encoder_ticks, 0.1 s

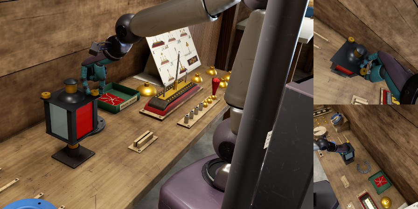R joints -16 2 1 113 -2 28 2, 485 140 234, 0 0 -100, 96 27 0, 3, tips 1 33 124, 30 57 125, 7 45 70, -10 42 61, -21 40 56. Torso joints 646. Camera -295 596 665, 65 -60 -46, -64 -76 8
1869,2076,2057,3331,2030,2363,2073,3,1,33,124,30,57,125,7,45,70,-10,42,61,-21,40,56,646

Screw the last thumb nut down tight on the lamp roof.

1869,2076,2057,3331,2030,2363,2073,0,9,41,124,24,49,123,7,45,69,-10,42,61,-21,40,56,646
